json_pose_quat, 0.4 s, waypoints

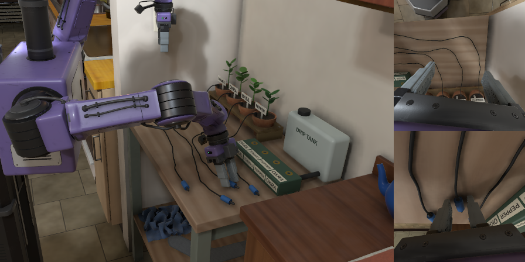R 556 -35 18, 26 -33 -91, 79 61 0, 32. L 392 437 314, 0 0 -100, 0 100 0, 94. Base. Camera 271 -1017 696, 16 88 -45, 99 -16 4
{"right": {"position": [0.556, -0.035, 0.018], "rotation": [0.193, 0.432, 0.876, -0.095], "gripper": 0.032}, "left": {"position": [0.392, 0.437, 0.314], "rotation": [0.001, 0.000, 1.000, 0.000], "gripper": 0.094}, "base": [0.000, 0.000, 0.000]}

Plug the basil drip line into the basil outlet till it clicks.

{"right": {"rotation": [0.193, 0.431, 0.876, -0.094], "gripper": 0.000}}
